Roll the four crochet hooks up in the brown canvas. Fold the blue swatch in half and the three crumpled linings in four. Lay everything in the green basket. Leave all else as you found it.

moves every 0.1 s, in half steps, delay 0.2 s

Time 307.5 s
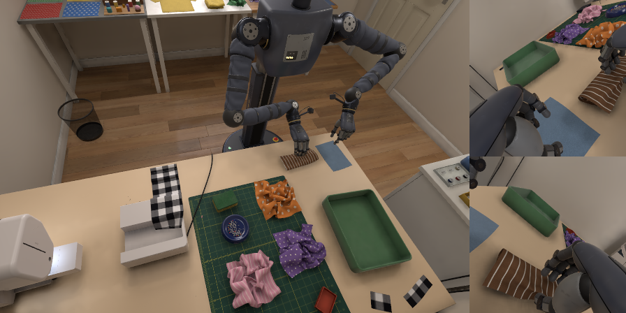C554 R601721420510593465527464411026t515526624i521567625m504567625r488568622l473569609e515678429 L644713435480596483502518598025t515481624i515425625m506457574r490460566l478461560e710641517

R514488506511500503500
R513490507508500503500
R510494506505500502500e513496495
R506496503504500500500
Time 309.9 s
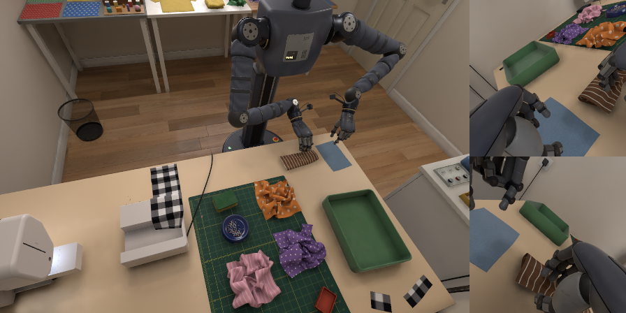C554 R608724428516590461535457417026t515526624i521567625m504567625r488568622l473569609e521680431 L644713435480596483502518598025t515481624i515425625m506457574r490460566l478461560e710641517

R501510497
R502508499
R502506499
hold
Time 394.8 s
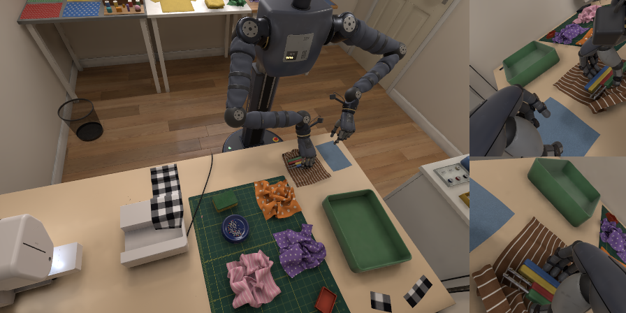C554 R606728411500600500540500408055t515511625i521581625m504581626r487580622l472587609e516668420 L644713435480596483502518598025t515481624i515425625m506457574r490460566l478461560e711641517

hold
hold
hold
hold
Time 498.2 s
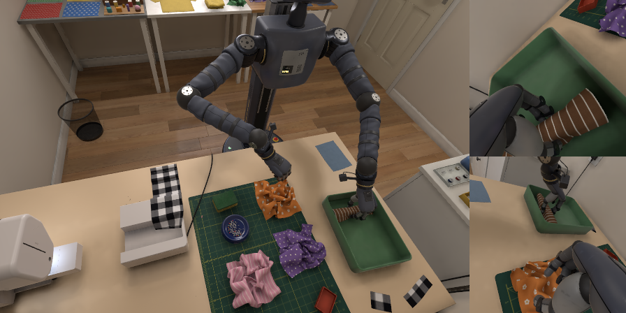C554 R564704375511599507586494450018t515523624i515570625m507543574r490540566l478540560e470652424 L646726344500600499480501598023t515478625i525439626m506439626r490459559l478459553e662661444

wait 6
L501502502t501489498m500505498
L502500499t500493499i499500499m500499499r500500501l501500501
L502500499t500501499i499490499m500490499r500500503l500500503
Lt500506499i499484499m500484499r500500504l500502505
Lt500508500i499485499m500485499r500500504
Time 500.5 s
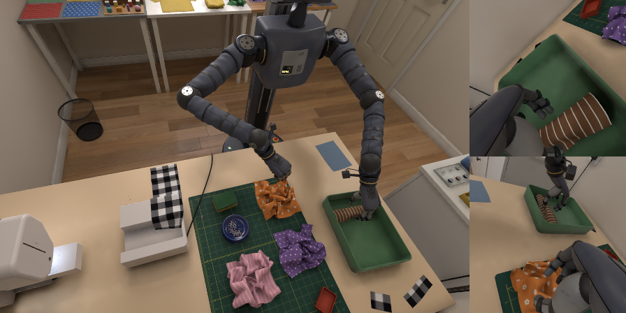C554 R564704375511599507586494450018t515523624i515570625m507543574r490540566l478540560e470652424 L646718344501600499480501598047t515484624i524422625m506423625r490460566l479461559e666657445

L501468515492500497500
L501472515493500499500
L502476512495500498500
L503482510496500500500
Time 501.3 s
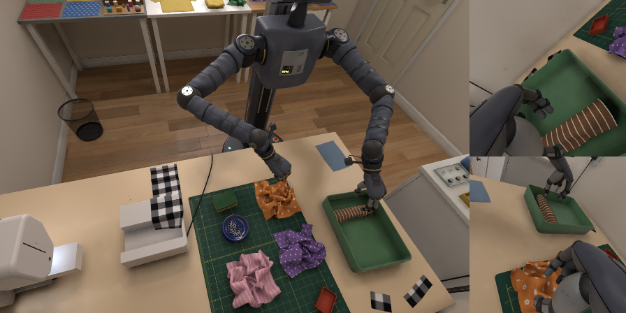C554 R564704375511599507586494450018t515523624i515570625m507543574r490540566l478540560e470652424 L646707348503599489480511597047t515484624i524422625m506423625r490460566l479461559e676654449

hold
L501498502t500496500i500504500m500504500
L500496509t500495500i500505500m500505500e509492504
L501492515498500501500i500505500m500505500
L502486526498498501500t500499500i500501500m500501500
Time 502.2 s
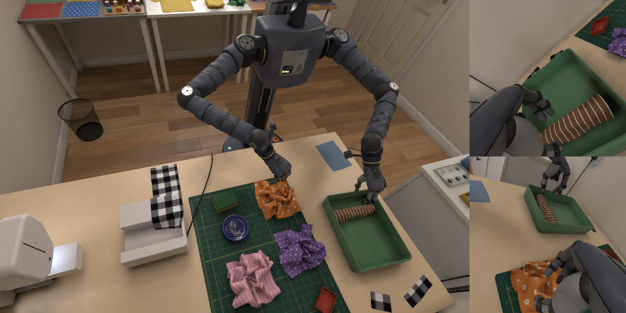C554 R564704375511599507586494450018t515523624i515570625m507543574r490540566l478540560e470652424 L647703356504599488478513597035t515478624i524428625m506428625r490460566l479461559e683653454

L503486562498496501500t500500501i500501500m500500499r500500501l500500501e539492536
L502494564500496500500t500501500i500499500m500499500r500500501l500500501
L502498564503496501500i500499501r500500501
L502502564505496502500
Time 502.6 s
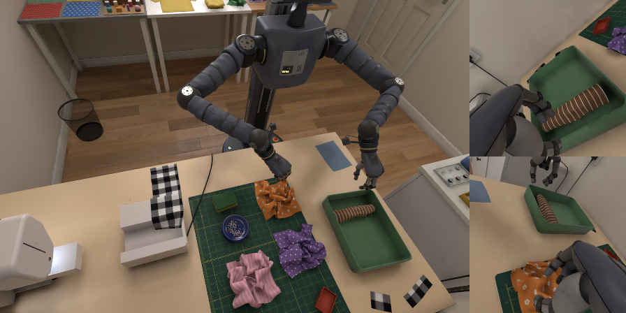C554 R564704375511599507586494450018t515523624i515570625m507543574r490540566l478540560e470652424 L647699369504599486475515596033t515477624i524429625m506429625r490460566l479461559e692652462

L503504562505496502500
L503506562504496500500
L504506563504496500500e525496534
L502508564505496502500e522496534
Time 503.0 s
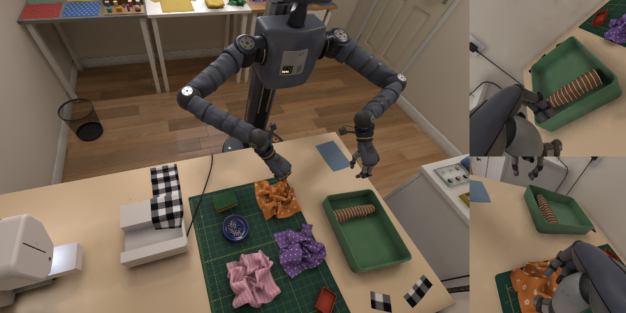C554 R564704375511599507586494450018t515523624i515570625m507543574r490540566l478540560e470652424 L648700383504599489472512595034t515478624i524429626m506429625r490460566l479461560e697652470

L501508563505496502500e522496534
L501512563505496502500
L503512562505496502500
L501512563504496503500
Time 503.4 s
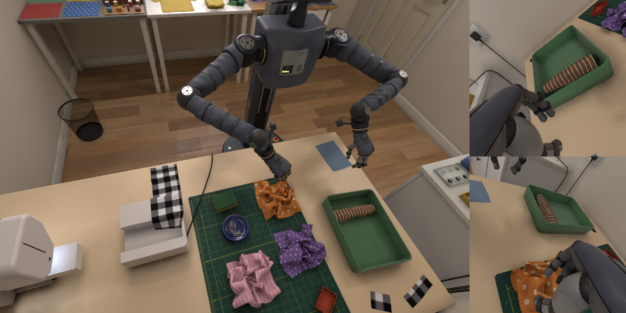C554 R564704375511599507586494450018t515523624i515570625m507543574r490540566l478540560e470652424 L649702397503600492469509595034t515478624i524429626m506429625r490460566l479461560e702652477

L500514561504496503500
L498522557505496502500
L496530554507496501500
L497538551
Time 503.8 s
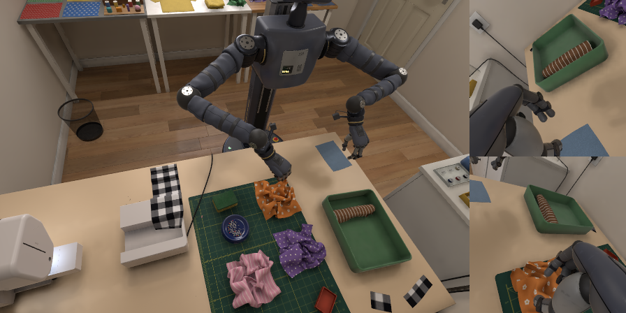C554 R564704375511599507586494450018t515523624i515570625m507543574r490540566l478540560e470652424 L649705410501600495466506594034t515478624i524429626m506429625r490460566l479461560e705654484

L497544547505498502500
L497542538505498502500e504510516
L497534529503498501500
L498526522503498501500
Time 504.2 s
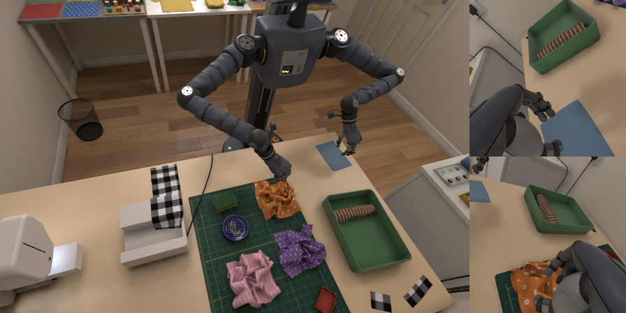C554 R564704375511599507586494450018t515523624i515570625m507543574r490540566l478540560e470652424 L648714420501600498464502593034t515478624i524429626m506429625r490460566l479461560e706657489

L498518514
L501508506
hold
L501500502
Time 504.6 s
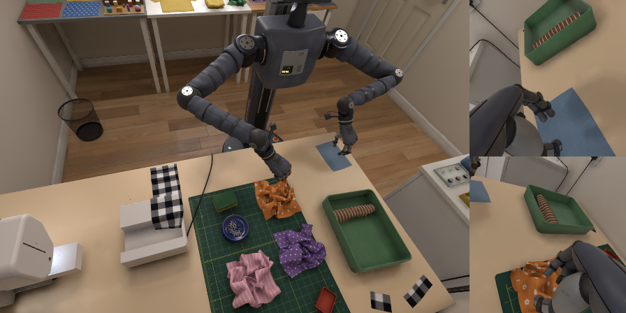C554 R564704375511599507586494450018t515523624i515570625m507543574r490540566l478540560e470652424 L648718423500600499463501593034t515478624i524429626m506429625r490460566l479461560e706658491

hold
L500500500
hold
L500502500
L500504500
L500508500
L500512500
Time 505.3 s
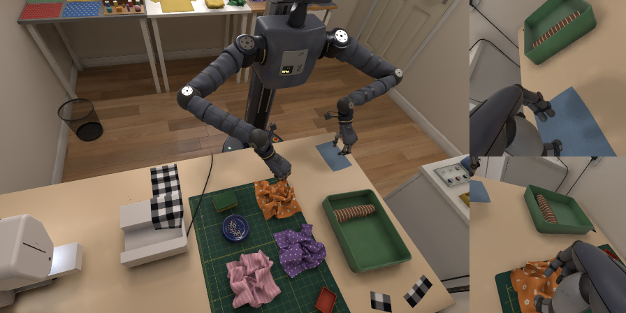C554 R564704375511599507586494450018t515523624i515570625m507543574r490540566l478540560e470652424 L648719424501600500463501593034t515478624i524429626m506429625r490460566l479461560e706658491

L500518500
L499520498503500501500
L501522497
L502524499
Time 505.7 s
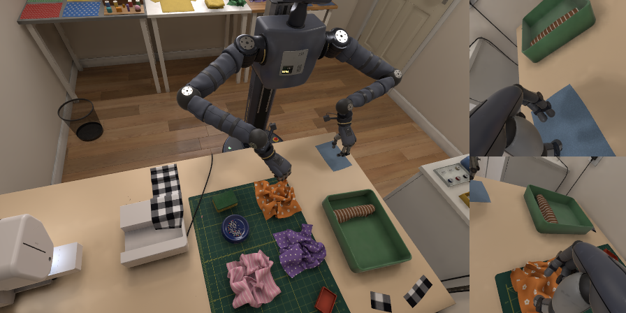C554 R564704375511599507586494450018t515523624i515570625m507543574r490540566l478540560e470652424 L648722423500600500463500593034t515478624i524429626m506429625r490460566l479461560e706659491

L500522500
L500518500
L500514500500502500500
L500510500
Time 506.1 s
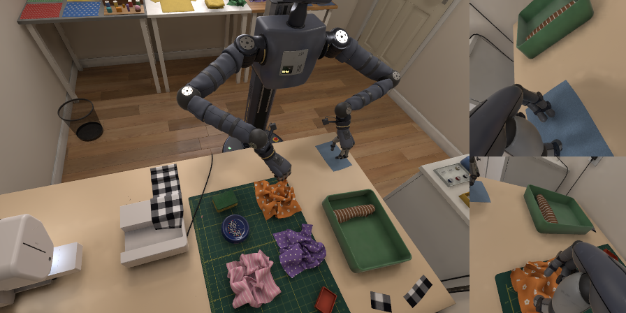C554 R564704375511599507586494450018t515523624i515570625m507543574r490540566l478540560e470652424 L648727423500600501463499593034t515478624i524429626m506429625r490460566l479461560e705662491

L500506500
hold
hold
hold
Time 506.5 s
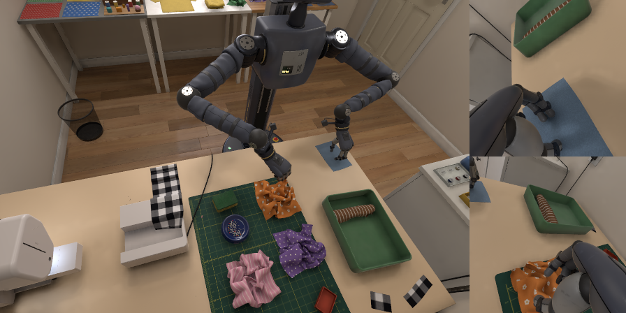C554 R564704375511599507586494450018t515523624i515570625m507543574r490540566l478540560e470652424 L648728423500600501464499593034t515478624i524429626m506429625r490460566l479461560e705663491

L500502500
L500508500
L500510500
L501512502i500499500
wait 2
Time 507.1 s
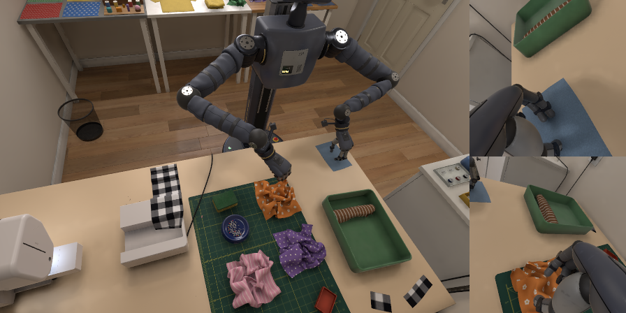C554 R564704375511599507586494450018t515523624i515570625m507543574r490540566l478540560e470652424 L648729423500600500464500593034t515478624i523430625m506429625r490460566l479461560e705663491

L501508502i501498500
Lt500499501
hold
Li500497501m500499501
R500500500 L501510502
hold
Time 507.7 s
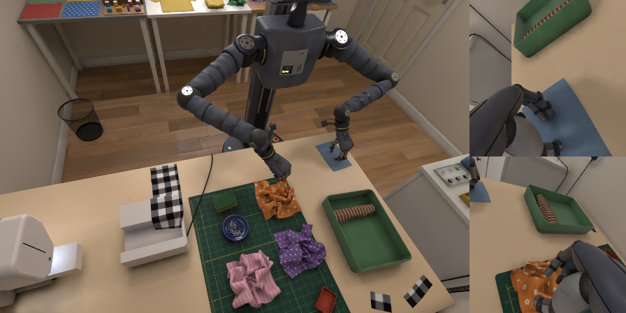C554 R564704375511599507586494450018t515523624i515570625m507543574r490540566l478540560e470652424 L648729423500600501464500593034t515478625i524429625m506429625r490460566l479461560e705663491

hold
L501510502t500493500i500504500m500505500
L501508502i500505500
Lm500505500
Lt501492499i500505500m500505500
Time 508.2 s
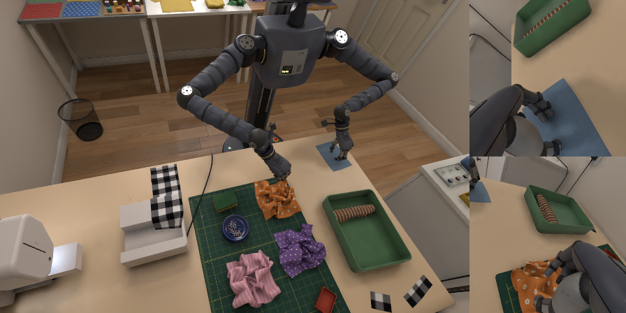C554 R564704376511599507586494450018t515523624i515570625m507543574r490540566l478540560e470652424 L648729423500600500464500593031t514476625i524430625m506431625r490460566l479461560e705663491

L503506501i500505500m500505500
Lt501493499i500505500m500505500
Lt500495500i500505500m500505500
Li500505500m500505500
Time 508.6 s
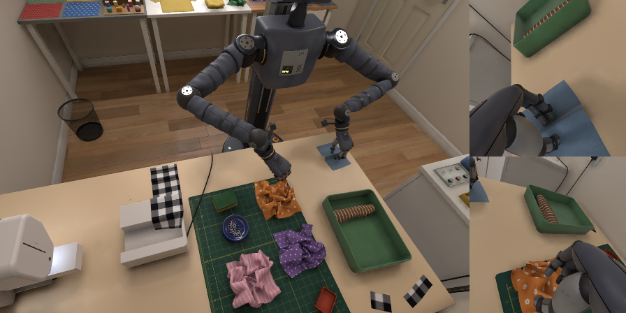C554 R564704375511599507586494450018t515523624i515570625m507543574r490540566l478540560e470652424 L648729423500600501464500593016t515468624i524437625m506438625r490460566l479461560e705663491

L500508504t500496500i500505500m500505500
Lt500495500i500505500m500505500
Lt500495500i500505500m500505500
Lt500495500i500505500m500505500
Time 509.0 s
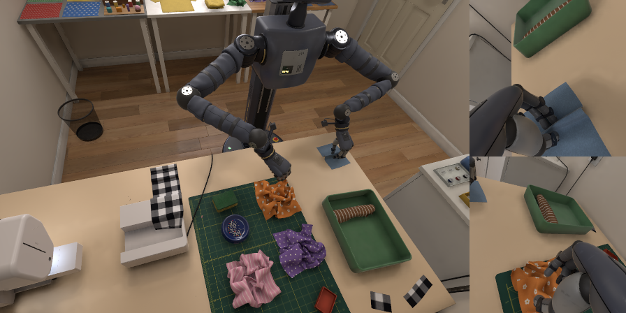C554 R564704376511599507586494450018t515523624i515570625m507543574r490540566l478540560e470652424 L648729423500600500464500593006t515464625i524443625m506444625r490460566l479461560e705663491

Lt500494500i500505500m500505500
Lt500493500i500505500m500505500
Lt500492499i500505499m500506500
L504508500t500492499i500505499
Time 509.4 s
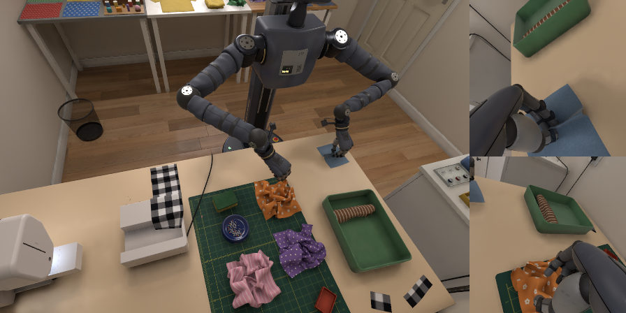C554 R564704376511599507586494450018t515523624i515570625m507543574r490540566l478540560e470652424 L648729423500600501464499593000t515462626i524448626m506449626r490460566l479461560e705663491

L503508501t501490497i499504499m500504498l500500499
Lt501485495i498506498m499506496r500500497l500500498
L501508502t501479494i497508497m499509496l501500497
Lr500500497
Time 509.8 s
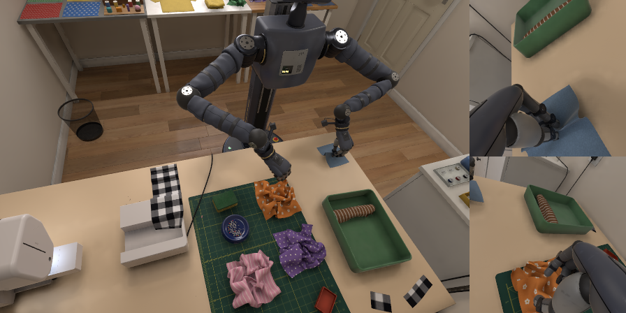C554 R564704376511599507586494450018t515523624i515570625m507543574r490540566l478540560e470652424 L648728423500600501464499593000t515462626i524450626m507450626r490460565l478461559e705663491

L503506501r500500497l501499497
Lr500500497
Lm498509495r500500497l500500498
L500508500r500500497l500500498
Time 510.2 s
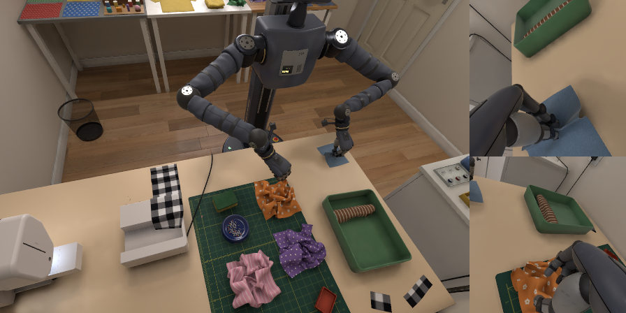C554 R564704376511599507586494450018t515523624i515570625m507543574r490540566l478540560e470652424 L648728423500600501464499593000t515462627i524450626m508450627r490460561l479460555e705663491

Ll500500498
Lr500499497l500499498
Ll500499498
hold
Lr500499499l500499499
Ll500499499
Lr499499499
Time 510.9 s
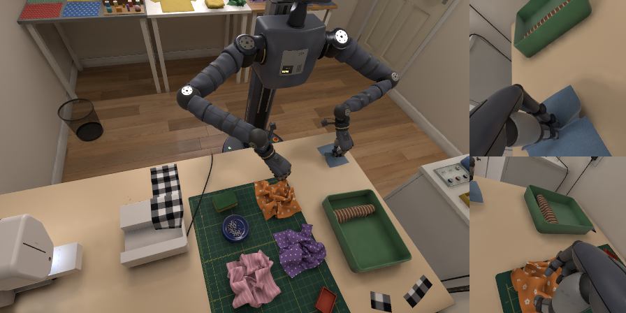C554 R564704376511599507586494450018t515523624i515570625m507543574r490540566l478540560e470652424 L648728423500600501464500593000t515462627i524450626m508450627r490459557l478458551e705663491

L500506500r499498499
hold
hold
hold
L501508502
hold
hold
hold
hold
hold
L500506500
hold
L500508500i497509497
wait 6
Lt501476492i496510496m497510495
L501506502m497511494
L501504502t501475491
